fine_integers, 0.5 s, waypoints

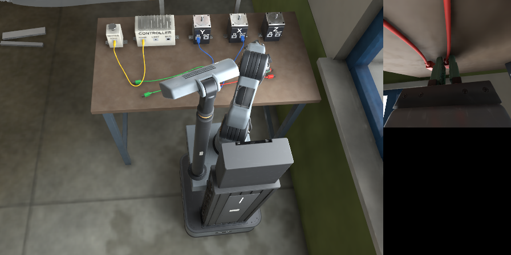R 415 -233 871, 2 -50 -87, 100 5 0, 12. Base. Camera -526 281 2163, 45 -7 -89, -11 -99 3
41503,-23331,87092,18784,19685,-5065,1171,0,0,0

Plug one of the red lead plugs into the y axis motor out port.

42480,-20473,92332,17386,19986,-3293,0,1,0,-1
